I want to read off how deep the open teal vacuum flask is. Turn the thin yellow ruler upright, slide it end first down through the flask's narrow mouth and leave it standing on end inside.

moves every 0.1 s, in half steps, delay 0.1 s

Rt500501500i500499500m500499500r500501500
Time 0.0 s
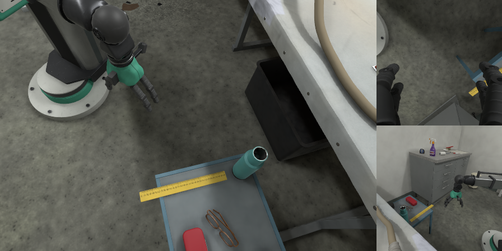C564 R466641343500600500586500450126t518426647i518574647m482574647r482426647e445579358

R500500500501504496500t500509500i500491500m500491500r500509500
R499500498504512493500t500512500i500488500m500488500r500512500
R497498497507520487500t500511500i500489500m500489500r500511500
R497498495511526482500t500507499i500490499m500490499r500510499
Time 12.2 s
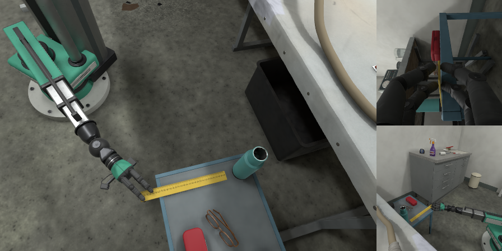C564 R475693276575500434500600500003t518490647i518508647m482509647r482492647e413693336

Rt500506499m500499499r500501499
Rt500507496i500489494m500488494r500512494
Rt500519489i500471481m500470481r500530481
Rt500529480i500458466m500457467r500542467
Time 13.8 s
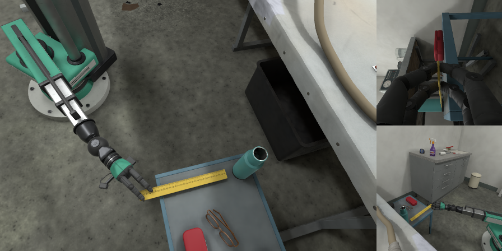C564 R476688276575500434500600500000t518494645i518506646m482506646r482494646e413688336

R500446500e500456500
R500446500e500458500
R500448500e500458500
R500452500e500458500
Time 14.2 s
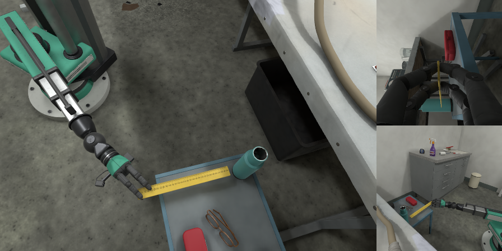C564 R476677276575498434501600499000t518494645i518506646m482506646r482494646e413678336

R500450500e500458500
R500452500e500458500
R500454500e500458500
R500450500e500458500
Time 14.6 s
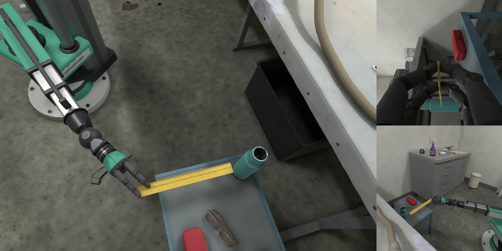C564 R476667276575499434501600499000t518494645i518506646m482506646r482494646e413668336

R500450500e500458500
R500450500e500458500
R500454500e500458500
R500452500e500458500
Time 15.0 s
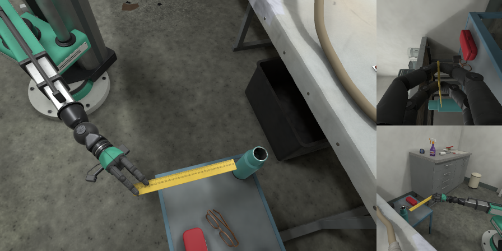C564 R476657276575498434501600499000t518494645i518506646m482506646r482494646e413658336

R500452500e500458500
R500452500e500458500
R500452500e500458500
R500458500e500458500
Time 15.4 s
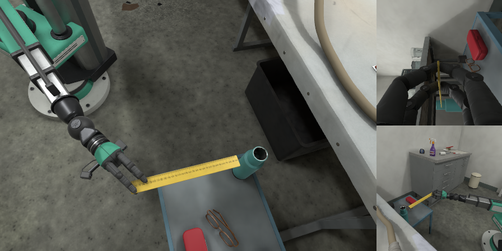C564 R476647276575498434501600499000t518494645i518506646m482506646r482494646e413648336

R500466500e500458500
R500478500e500474500
R500490500e500490500
hold
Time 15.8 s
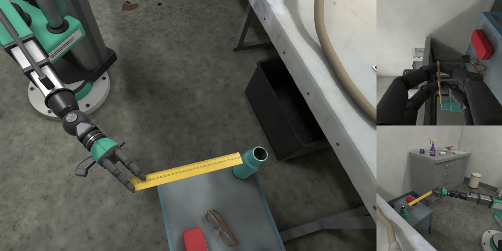C564 R476642276575500434500600500000t518494645i518506646m482506646r482494646e413642336

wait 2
R500498500
R500492500e500492500
R500484500e500484500
R500476500e500476500
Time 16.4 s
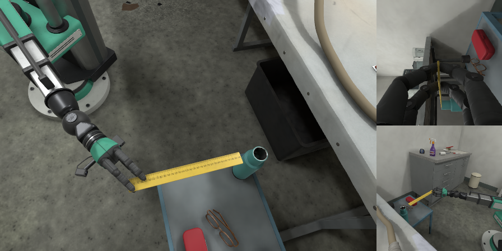C564 R476641276575500434500600500000t518494645i518506646m482506646r482494646e413640336

R500470500e500472500
R500464500e500466500
R500460500e500462500
R500454500e500460500
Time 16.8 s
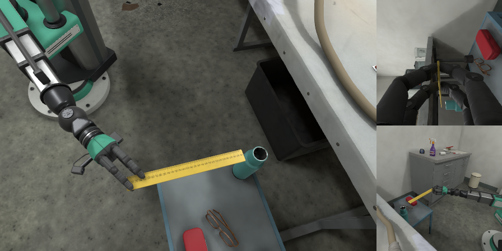C564 R476634276575500434500600500000t518494645i518506646m482506646r482494646e413632336

R500448500e500458500
R500444500e500458500
R500448500e500458500
R500450500e500458500
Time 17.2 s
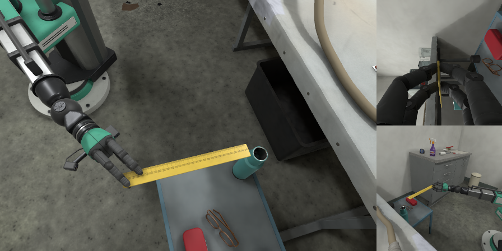C564 R476623276575498434501600499000t518494645i518506646m482506646r482494646e413622336

R500452500e500458500
R500452500e500458500
R500452500e500458500
R500452500e500458500
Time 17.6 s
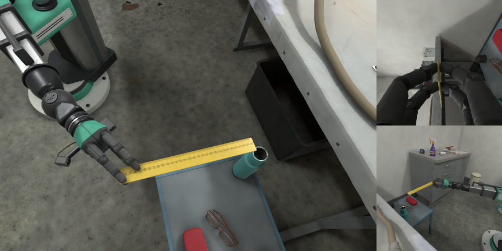C564 R476613276575498434501600499000t518494645i518506646m482506646r482494646e413612336

R500452500e500458500
R500452500e500458500
R500452500e500458500
R500450500i500456462r500543465e500458500
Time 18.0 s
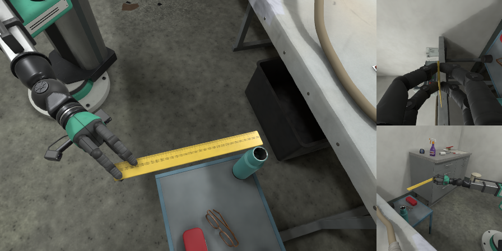C564 R476603276575498434501600499000t518494645i518506646m482506646r482494646e413602336

R500450500e500458500
R500454500e500458500
R500452500e500458500
R500450500e500458500
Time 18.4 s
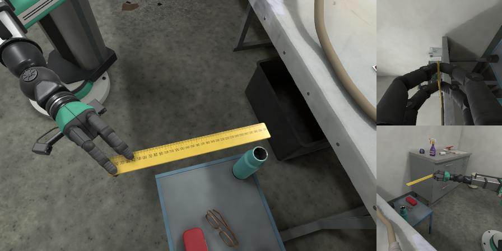C564 R476593276575499434501600499000t518494645i518505646m482506646r482494646e413592336

R500450500e500458500
R500452500e500458500
R500452500e500458500
R500452500e500458500
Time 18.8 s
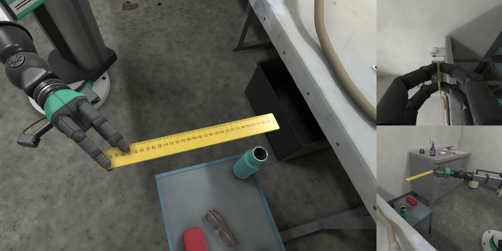C564 R476583276575498434501600499000t518494645i518505646m482506646r482494646e413582336

R500452500e500458500
R500450500e500458500
R500452500e500458500
R500452500e500458500
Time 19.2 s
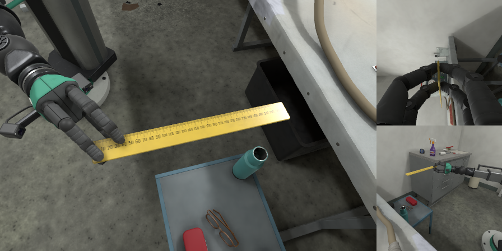C564 R476573276575498434501600499000t518494645i518505646m482506646r482494646e414572336

R500452500e500458500
R500452500e500458500
R500452500e500458500
R500450500e500458500
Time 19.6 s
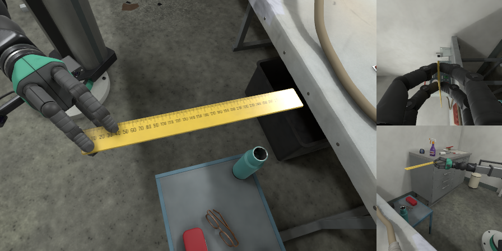C564 R476563276575498434501600499000t518494645i518505646m482506646r482494646e414562336

R500450500e500458500
R500452500e500458500
R498456500e500458500
R498462500e500458500
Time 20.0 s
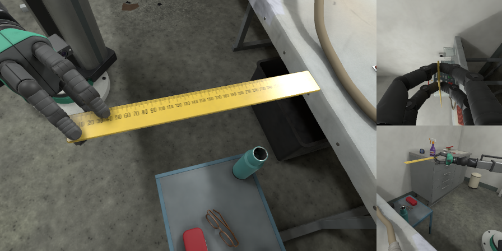C564 R476553276575499434501600499000t518494645i518505646m482506646r482494646e413552336

R500470500e500464500
R500478500e500476500
R500486500e500486500
R500492500e500492500
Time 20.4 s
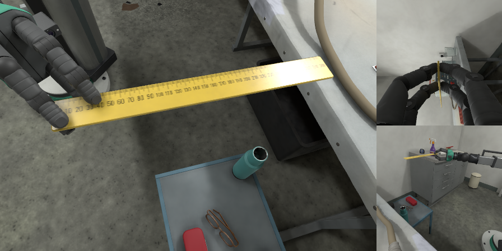C564 R475547276575500434500600500000t518494645i518505646m482506646r482494646e413546336

hold
hold
R512502503494498507500
R521506505488498514500
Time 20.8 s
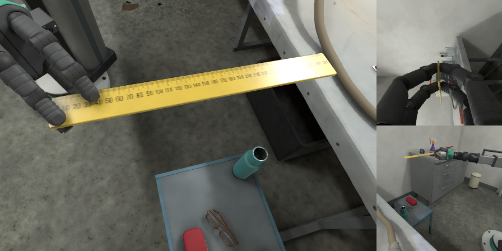C564 R476546276575500434499600499000t518494645i518505646m482506646r482494646e414546336

R531508508482496520500
R539510510478494523500
R543510511477492525500
R542512513477492527500
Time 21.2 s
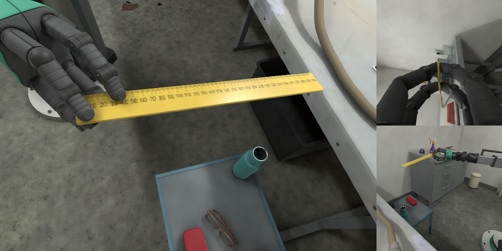C564 R483548278577503437483597485000t518494645i518505646m482506646r482494646e420546336

R544512513477492527500
R546512514477492525500
R548514514477492525500
R549514517477492527500
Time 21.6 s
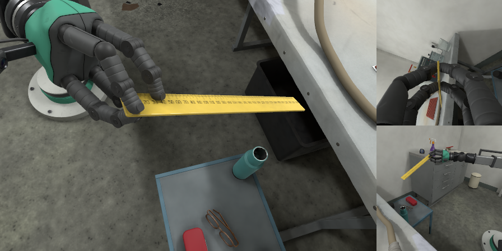C564 R494551281580508440466587466000t518494645i518505646m482506646r482494646e428546336

R549516517477490525500
R551516517477490525500
R553516520477490525500
R554518522477490525500
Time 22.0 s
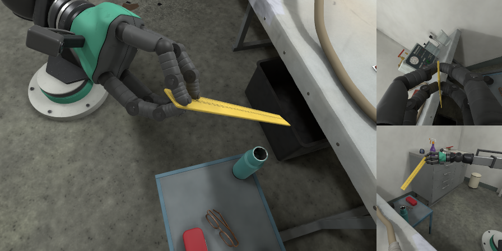C564 R505555285582514444452571448000t518494645i518505646m482506646r482494646e438546337

R556518523477490525500
R558520523477488525500
R558520525479488526500
R559520528479488526500
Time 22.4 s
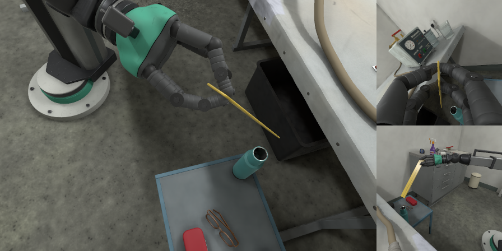C564 R518559290583521448445550433000t518494645i518505646m482506646r482494646e449546339

R561522528477490525500
R565522529477490527500
R566522531478488528500
R566520533481488526500
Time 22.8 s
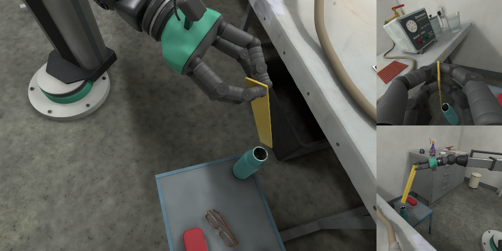C564 R532564297582529450443526422000t518494645i518505646m482506646r482494646e463546342

R560518532482490522500
R551518527485492519500
R540514523488494515500
R529510518491496510500
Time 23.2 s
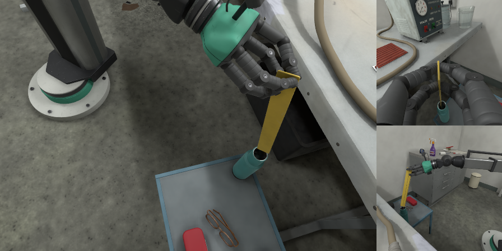C564 R544568303580536452446506416000t518494645i518505646m482506646r482494646e475546347

R515504508497498505500
hold
R500500500500500500500
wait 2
R502502499500502500500
